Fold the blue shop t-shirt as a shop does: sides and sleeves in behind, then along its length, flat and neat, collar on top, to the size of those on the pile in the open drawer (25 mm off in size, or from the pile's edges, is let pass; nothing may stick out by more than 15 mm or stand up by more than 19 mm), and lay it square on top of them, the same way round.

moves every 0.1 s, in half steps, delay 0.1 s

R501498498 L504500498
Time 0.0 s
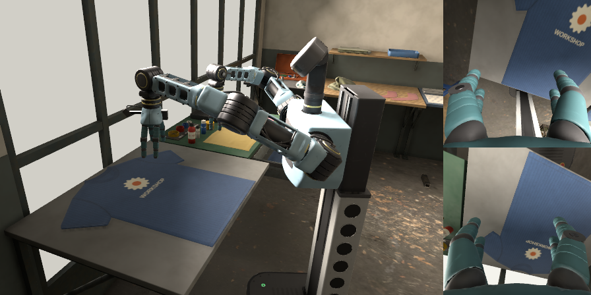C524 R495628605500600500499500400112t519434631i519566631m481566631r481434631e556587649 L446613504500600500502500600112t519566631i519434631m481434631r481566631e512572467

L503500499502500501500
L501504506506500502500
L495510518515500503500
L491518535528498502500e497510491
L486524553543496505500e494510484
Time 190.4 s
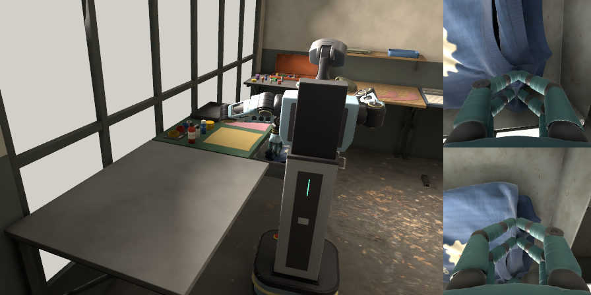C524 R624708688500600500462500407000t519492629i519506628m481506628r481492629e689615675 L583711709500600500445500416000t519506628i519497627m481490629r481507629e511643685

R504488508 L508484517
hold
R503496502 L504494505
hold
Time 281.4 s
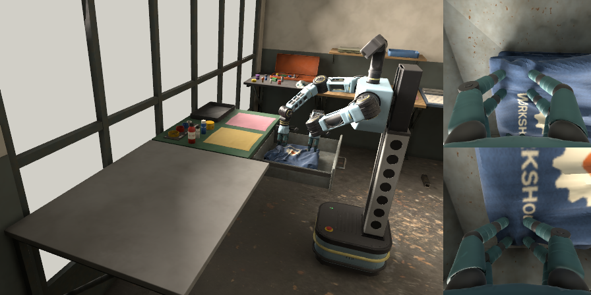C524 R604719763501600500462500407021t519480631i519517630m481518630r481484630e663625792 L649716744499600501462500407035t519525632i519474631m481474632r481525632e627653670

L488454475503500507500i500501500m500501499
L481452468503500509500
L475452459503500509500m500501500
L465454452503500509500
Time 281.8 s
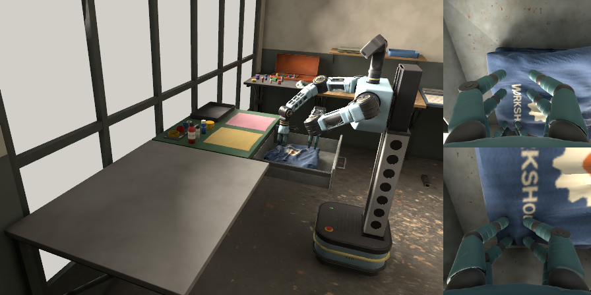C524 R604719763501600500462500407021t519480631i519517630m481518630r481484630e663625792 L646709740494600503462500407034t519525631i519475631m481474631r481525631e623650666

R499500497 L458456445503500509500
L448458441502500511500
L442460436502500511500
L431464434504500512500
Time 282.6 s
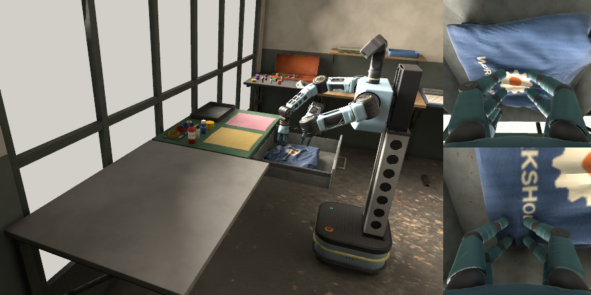C524 R604718763501600500462501407021t519480631i519517630m481518630r481484630e663625792 L626697722483598508462501407034t519525631i519475631m481475631r481525631e612644644

L396488454502500511500
L391490465502500511500e488470446
R501500498 L388494473502498511500
L389498483503500509500
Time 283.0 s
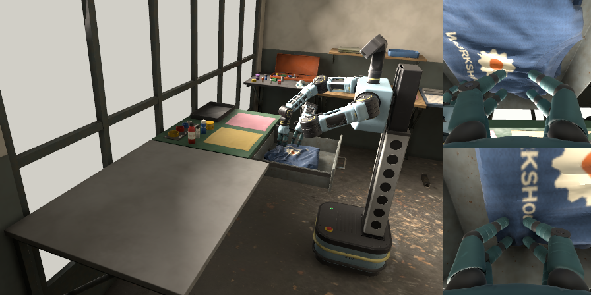C524 R604718763501600500462501407021t519480631i519517630m481518630r481483630e663625792 L610695715477597509462500408034t519525631i519475631m481475631r481525631e610639634

L389500493505500511500
L393502500
L398502508503500507500
L406502514
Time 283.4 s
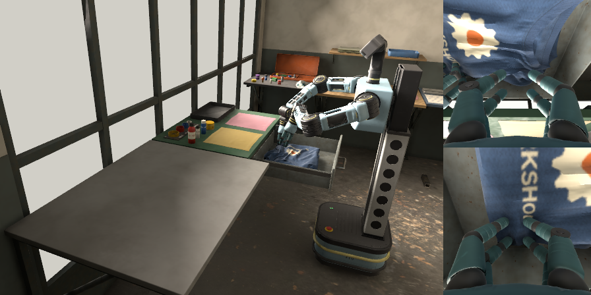C524 R604718763501600500462501407021t519480631i519517631m481518630r481483630e663625792 L592695714473596511462500407034t519525631i519475631m481475631r481525631e610638632

L414502519
L438502516
L464502510
hold
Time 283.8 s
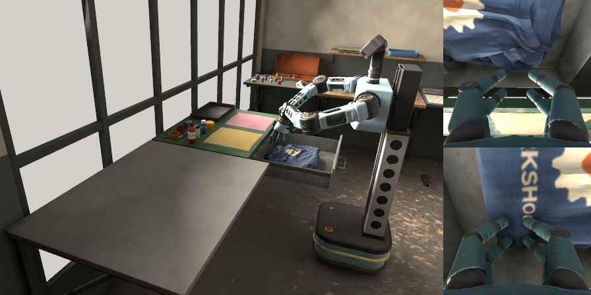C524 R604718763501600500462501407021t519480631i519517631m481518630r481483630e663625792 L579695717472595511462500407034t519525631i519475631m481475631r481525631e609637636

hold
hold
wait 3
L504500501
hold
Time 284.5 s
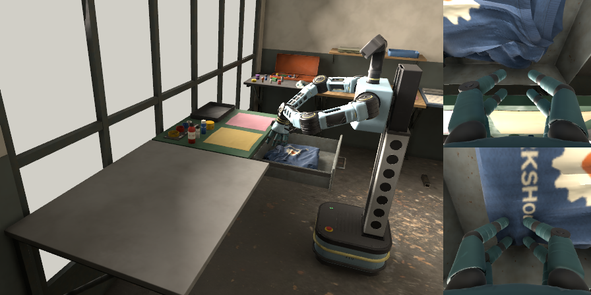C524 R604718763501600500462501407021t519480631i519517631m481518630r481483630e663625792 L578696717471595512462500407034t519525631i519475631m481475631r481525631e610637636

hold
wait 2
Lt500493502i500501502m500502502r500498502
Lt500478502i500500505m500501505r500497506
Lt500460497i500510507m500510507r500489508
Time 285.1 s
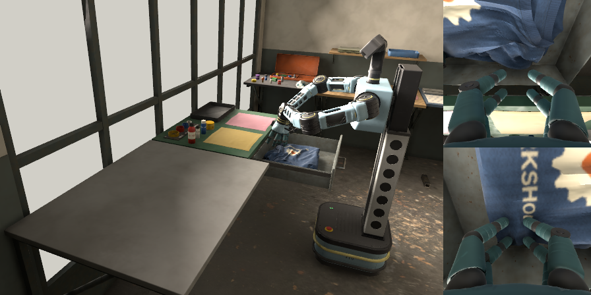C524 R604718763501600500462501407021t519480631i519517631m481518630r481483630e663625792 L578696717471595512462500407030t519521632i519475632m481475632r481524632e610637636

Lt500449486i500509507m500509507r500488506
Lt500460483i500512503m500512503r500493504
Li500510501m500508501r500493501
Lt500485489i500515499m500504500
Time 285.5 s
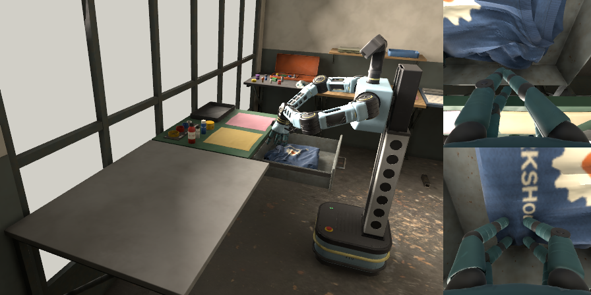C524 R604718763501600500462501407021t519480631i519517631m481518630r481483630e663625792 L578696717471595512462500407000t519480629i519470641m481485640r481515640e610637636

Lt498493494i500512500m500503499r500496498
Lt493500498i500519492m500503493r500498492
Lt489510501i500517479m500501480r500497480
Lt487517502i500514468m500501470r500502470
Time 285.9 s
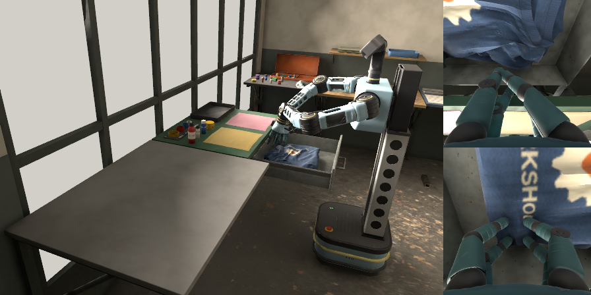C524 R604718763501600500462501407021t519480631i519517631m481518630r481483630e663625792 L578696717471595512462500407000t515484630i519474640m481491636r481509635e610637636

Lt490516501i500509471m500496475r500504474
Lt495507500i500505483m500496485
Lt497503499i500498494
Lt498500500i500498497m500497497r500502497
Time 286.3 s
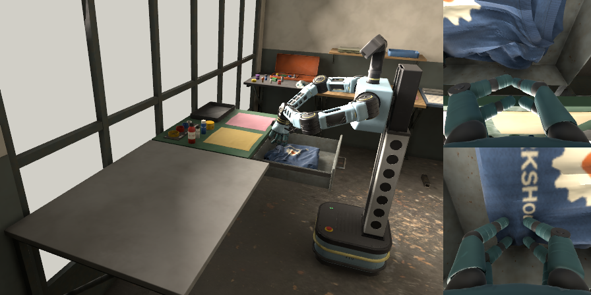C524 R604718763501600500462501407021t519480631i519517631m481518630r481483630e663625792 L578696717471595512462500407000t503499631i519486610m481489609r481511608e610637636

Li500500497m500499497
L500500500i500501496
L497504501t499500500i500502497m500500498
L496508502498500499500
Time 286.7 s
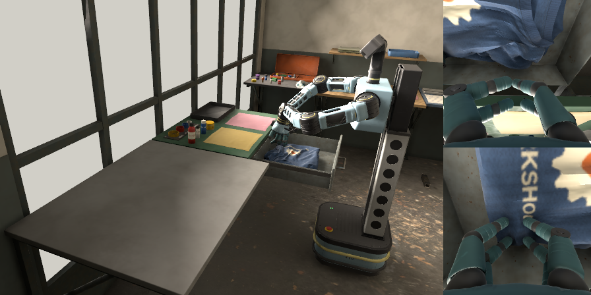C524 R604718763501600500462501407021t519480631i519517631m481518630r481483630e663625792 L578696717471595512462500407000t502499631i519486606m481487606r481513606e610637636

L493510503t499500501
L493512503
L493512503499500497500t500500501
L494512501
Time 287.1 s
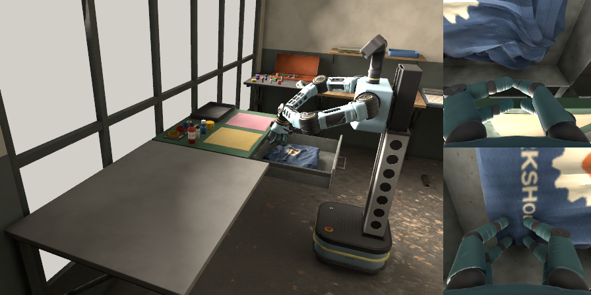C524 R604718763501600500462501407021t519480631i519517631m481518630r481483630e663625792 L577698718472595511462499407000t501499632i519487606m481487605r481513606e610638638

L494512501
L493512503
L493512503498500499500
L493512503
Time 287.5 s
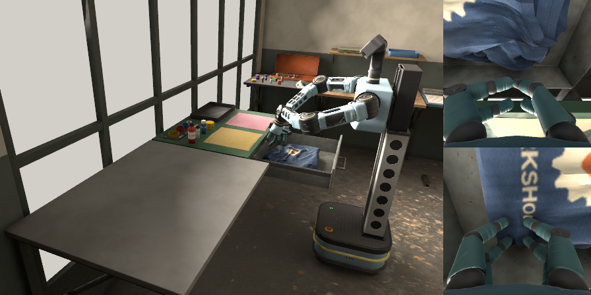C524 R604718763501600500462501407021t519480631i519517631m481518630r481483630e663625792 L576700718473596511462500407000t502499633i519487606m481487605r481513606e610639639

L494512501499498497500
L494514501
L496514502
L496514502498500499500
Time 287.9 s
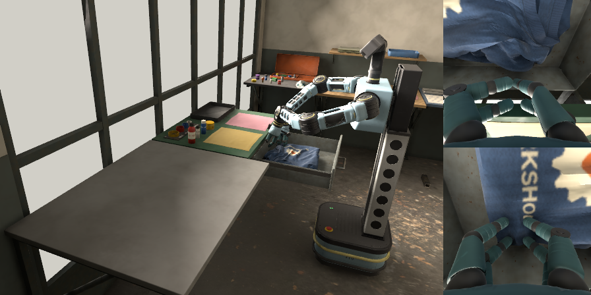C524 R604718763501600500462501407021t519480631i519517631m481518630r481483630e663625792 L575702719475596510463500407000t502499633i519487606m481487605r481513606e610639640

L496514502
L496514502
L497514501501500498500
L497512501
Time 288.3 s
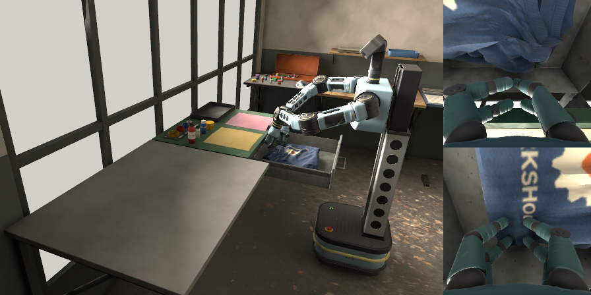C524 R604718763501600500462501407021t519480631i519517631m481518630r481483630e663625792 L574705719475596509463499407000t502499633i519487606m481487605r481513606e611640642

L497512501
L497512501
L497514501
L497514501
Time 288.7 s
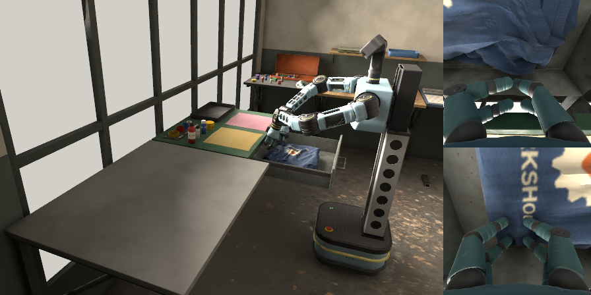C524 R604718763501600500462501407021t519480631i519517631m481518630r481483630e663625792 L573707719476597510463500407000t502499633i519487606m481487605r481513606e611641642

L497514501
L497514501
L497514501
L498514499
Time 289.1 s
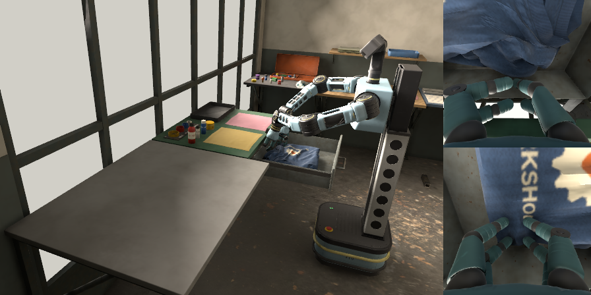C524 R604718763501600500462501407021t519480631i519517631m481518630r481483630e663625792 L573709720476597510463500407000t502499633i519487606m481487605r481513606e612642643

L500514500
L500514500
L500514500
L500514500
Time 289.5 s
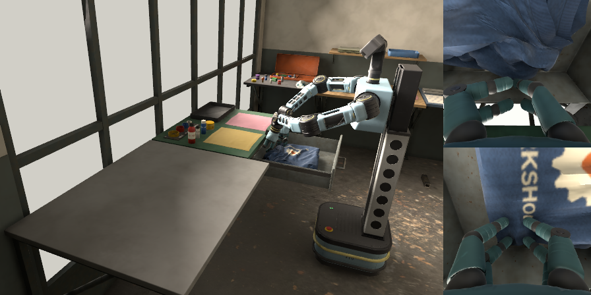C524 R604718763501600500462501407021t519480631i519517631m481518630r481483630e663625792 L572712720476597510463500407000t502499633i519487606m481487605r481513606e612643644

L503514499
L503514499
L506514499e500500507
L507514500
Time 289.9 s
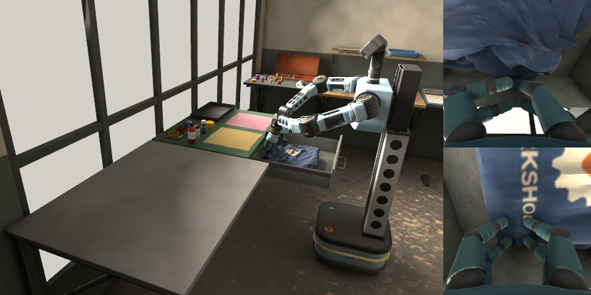C524 R604718763501600500462501407021t519480631i519517631m481518630r481483630e663625792 L573714720476597510463500407000t502499633i519487606m481487605r481513606e613644645

L509512501
L512510501
L513508502
L514506500
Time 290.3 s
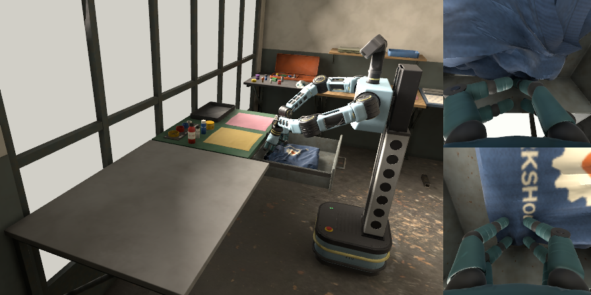C524 R604718763501600500462501407021t519480631i519517631m481518630r481483630e663625792 L574716720476596510463500407000t502499633i519487606m481487605r481513606e613644645

L516504501
L516502501
L518502502
L518502502
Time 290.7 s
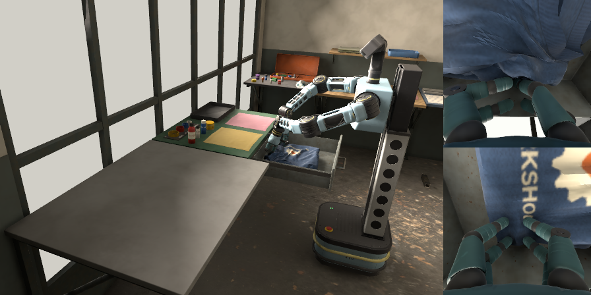C524 R604718763501600500462501407021t519480631i519517631m481518630r481483630e663625792 L576717721476596510463500407000t502499633i519487606m481487605r481513606e613645645

L517502504
L517500504
L517500504
L515500503t499500499
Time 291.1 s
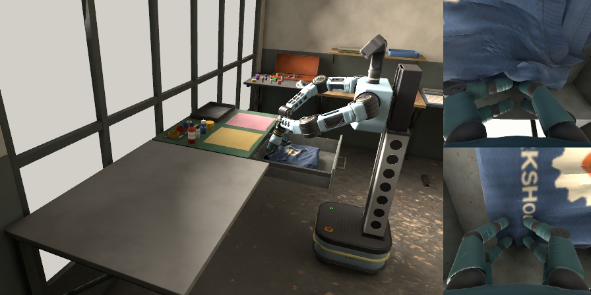C524 R604718763501600500462501407021t519480631i519517631m481518630r481483630e663625792 L579717721476596510463500407000t501499633i519487606m481487605r481513606e613645645

L515500503
L513500502
L512500503
hold
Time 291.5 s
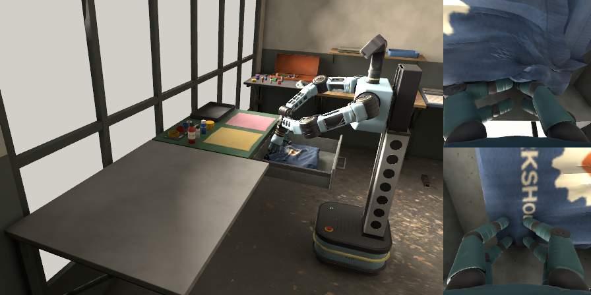C524 R604718763501600500462501407021t519480631i519517631m481518630r481483630e663625792 L581717722476596510463500407000t501500632i519487606m481487605r481513606e613645644

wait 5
L504500498
L504502498498500499500
L504504498
L506506499
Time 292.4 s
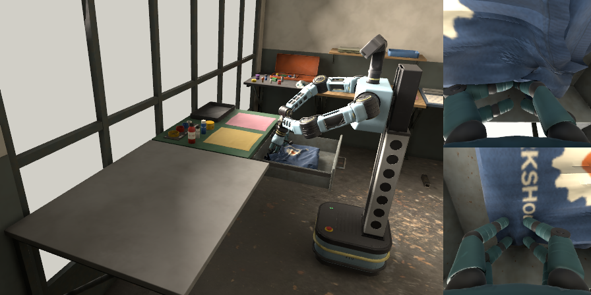C524 R604718763501600500462501407021t519480631i519517631m481518630r481483630e663625792 L581717722476597509463500407000t501500632i519487606m481487605r481513606e613646645

L506506499
L506508499
L506508499
L506508499
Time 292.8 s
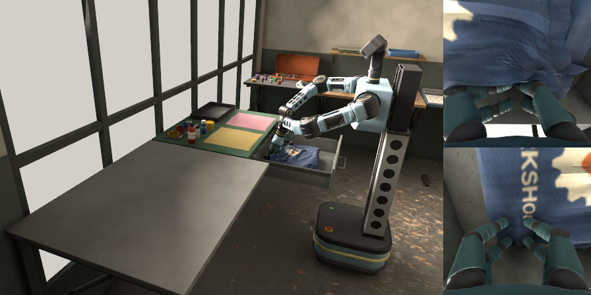C524 R604718763501600500462501407021t519480631i519517631m481518630r481483630e663625792 L582718722476597509463499407000t501500632i519487606m481487605r481513606e614646645

R501500498
L501498498
hold
hold
Lt499500500
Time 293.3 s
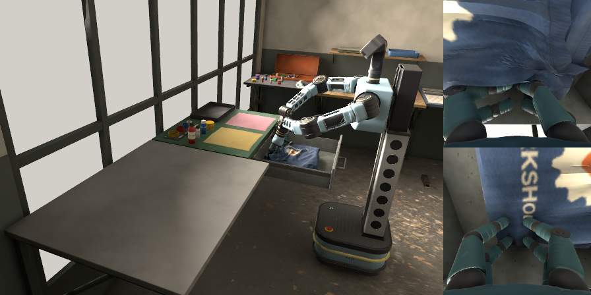C524 R604718763501600500462501407021t519480631i519517631m481518630r481483630e663625792 L582718722476597509463499407000t501500632i519487606m481487605r481513606e613646645

hold
hold
L502492501499500497500
L502482501
L500472500499500494500
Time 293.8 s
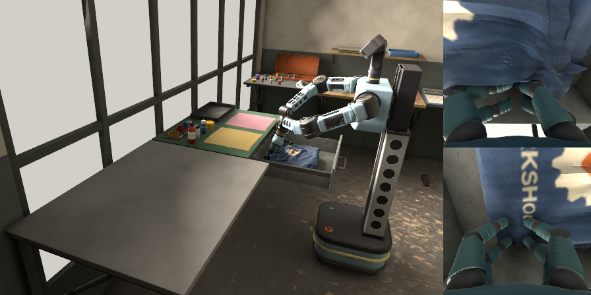C524 R604718763501600500462500407021t519480631i519517631m481518630r481483630e663625792 L582717722477597509463500407000t501500632i519487606m481487605r481513606e613645645

L500464500497500493500
L500456500497500493500
L500450500497502491500
L502446501497500491500t501500500
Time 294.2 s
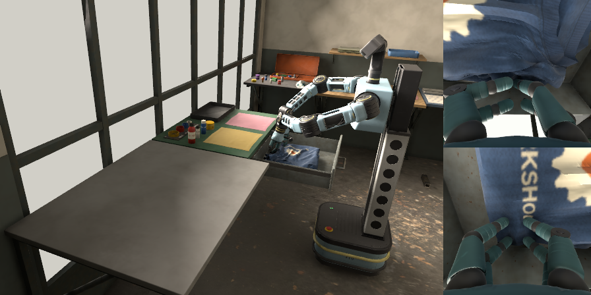C524 R604718763501600500462500407021t519480631i519517631m481518630r481483630e663624792 L582711722480598508462500407000t501500632i519487606m481487605r481513606e612643645

L502444501497500491500t501500500
L502442501497500491500t500501500
L502442501495500489500t499500500
L503442499495500489500
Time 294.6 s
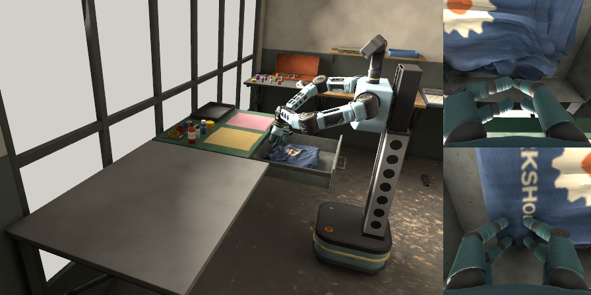C524 R604718763501600500462500407021t519480631i519517631m481518630r481483630e663624792 L582702722486599506462500407000t501500632i519487606m481487605r481513606e611640646

L504444501495500489500
L504448501497500491500
L504452501498500492500
L504458498
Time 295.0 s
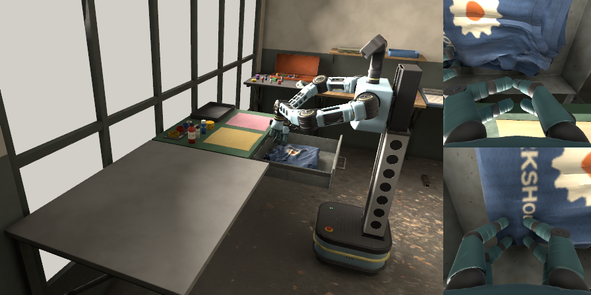C524 R604718763501600500462500407021t519480631i519517631m481518630r481483630e663624792 L583694722491600504462500407000t501500632i519487606m481487605r481513606e610636647

L504464498
L504476498
L503486499
hold
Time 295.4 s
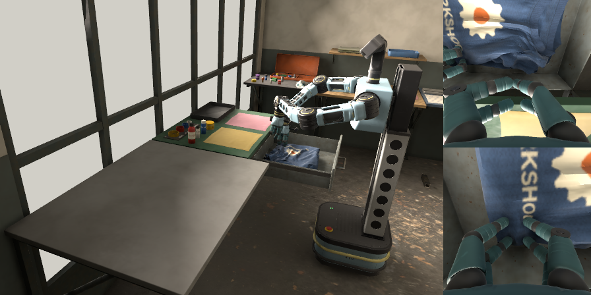C524 R604718763501600500462500407021t519480631i519517631m481518630r481483630e663624792 L583689722492600504462501407000t501500632i519487606m481487605r481513606e610635647

hold
hold
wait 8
L493510493501500506500
L485522487504500512500
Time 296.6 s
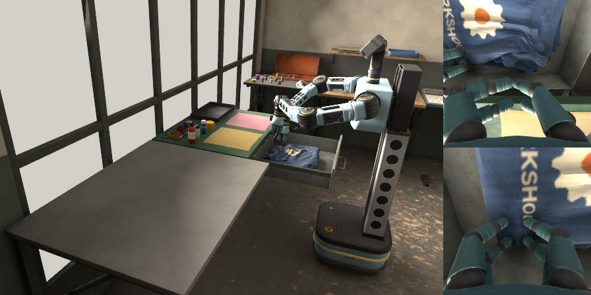C524 R604718763501600500462500407021t519480631i519517631m481518630r481483630e663624792 L583689722492600504462500407000t501500632i519487606m481487605r481513606e610635647

L478534483506500516500
L473540479507500519500e500510471
L471544478508500520500
L471546478508500520500
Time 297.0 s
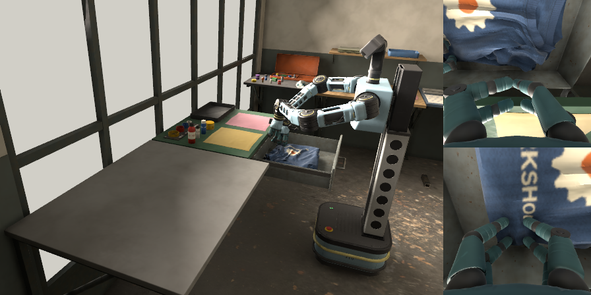C524 R604718763501600500462500407021t519480631i519517631m481518630r481483630e663624792 L578695720482598507462500407000t501500632i519487606m481487605r481513606e610636642

L472548481508500520500
L472550484507500519500
L475550488
L475552490
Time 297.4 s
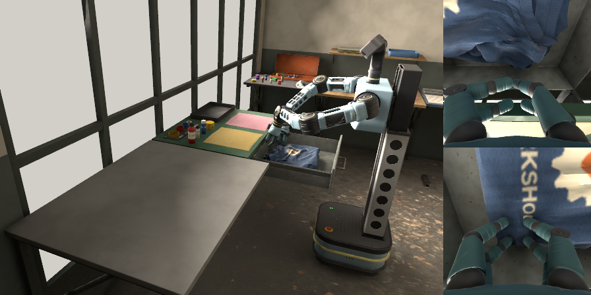C524 R604718763501600500462500407021t519480631i519517631m481518630r481483630e663624792 L573703717473596510462500407000t501500632i519487606m481487605r481513606e610639639

L478552493
L482548495
L489544495
L496540495
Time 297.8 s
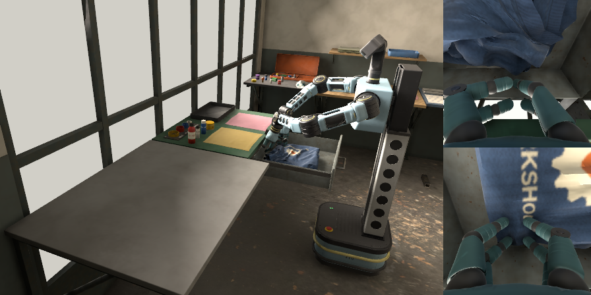C524 R604718763501600500462500407021t519480631i519517631m481518630r481483630e663624792 L570711716472595511462499407000t501500632i519487606m481487605r481513606e612643640

L501534496
L502530497
L504522498
L508516498
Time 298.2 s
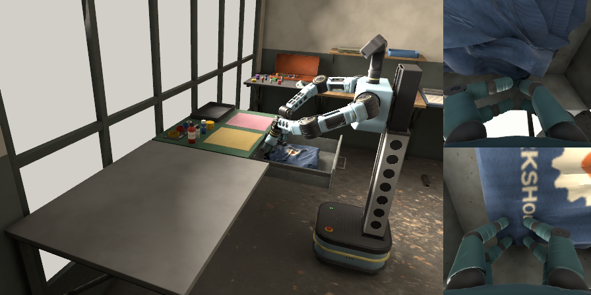C524 R604718763501600500462500407021t519480631i519517631m481518630r481483630e663624792 L570716716472595511462499407000t501500632i519487606m481487605r481513606e613645641

L513510499
L517506500
L519504501502500501500
L519502501
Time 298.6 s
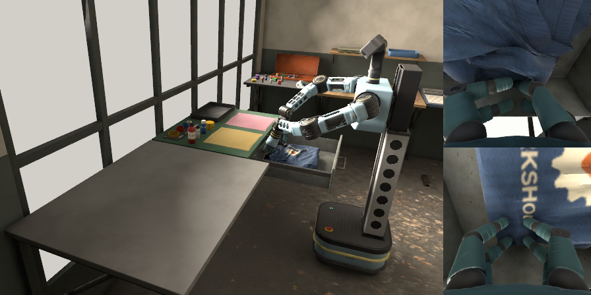C524 R604718763501600500462500407021t519480631i519517631m481518630r481483630e663624792 L572718716472595511462500407000t501500632i519487606m481487605r481513606e613646640

L518500502
L518500502
L518498502
L516498501
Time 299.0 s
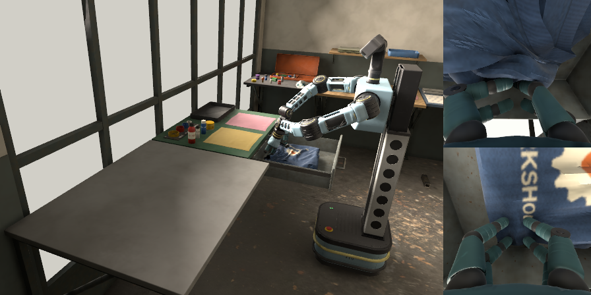C524 R604718763501600500462500407021t519480631i519517631m481518630r481483630e663624792 L575718716471595511462500407000t501500632i519487606m481487605r481513606e613646640

L516498501
L515500503
L513500502
L511500502t501500499
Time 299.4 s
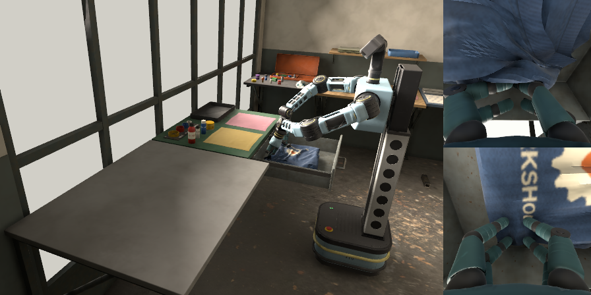C524 R604718763501600500462500407021t519480631i519517631m481518630r481483630e663624792 L577718717471595511462500407000t501500633i519487606m481487605r481513606e613646639

L509498501
hold
hold
hold
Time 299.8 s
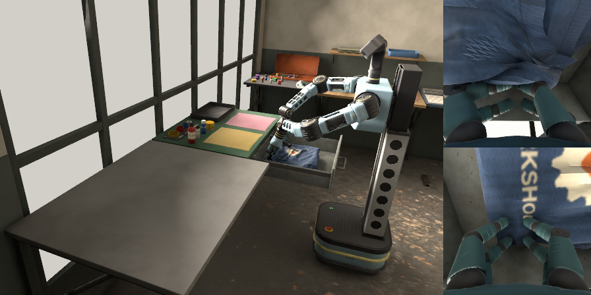C524 R604718763501600500462500407021t519480631i519517631m481518630r481483630e663624792 L578718717471595511462500407000t502500632i519487606m481487605r481513606e613646639

Lt499500501
L501494498498500499500
L502484501498500496500
L502472501496500492500t500499500
L501462503495500489500
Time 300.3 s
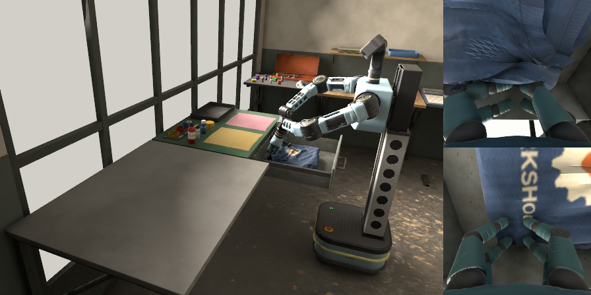C524 R604718763501600500462500407021t519480631i519517631m481518630r481483630e663624792 L578716717473596510462499407000t501500633i519487606m481487605r481513606e613646640

L503454502495500487500
L507448504496500485500e488472514
L509442504494500484500
L513440506492500483500
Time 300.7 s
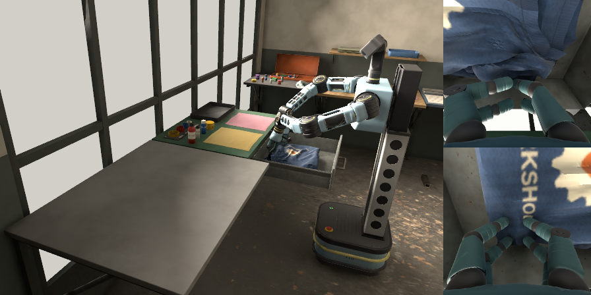C524 R604718763501600500462500407021t519480631i519517631m481518630r481483630e663624792 L579709718480598508462500407000t501499633i519487606m481487605r481513606e611642641

L515438506492500483500
L520438506493500481500
L524440507493500481500
L527442506493500481500
